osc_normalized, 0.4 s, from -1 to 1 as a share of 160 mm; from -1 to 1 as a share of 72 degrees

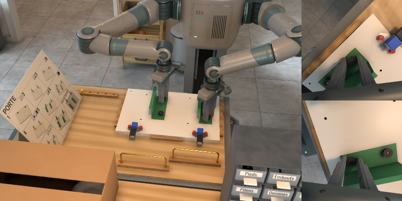R 427 -194 852, 0 0 -100, 93 -38 0, 30. L 527 17 851, 0 1 -100, 81 -58 -1, 30. Base. Camera 1725 -68 1935, -76 -11 -65, -13 99 -1

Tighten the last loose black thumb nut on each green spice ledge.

[0.001, 0.003, 0.000, 0.001, 0.002, 0.675, 0.54, -0.003, -0.001, 0.001, 0.002, -0.001, 0.678, 0.53, 0.000, 0.000, 0.000]
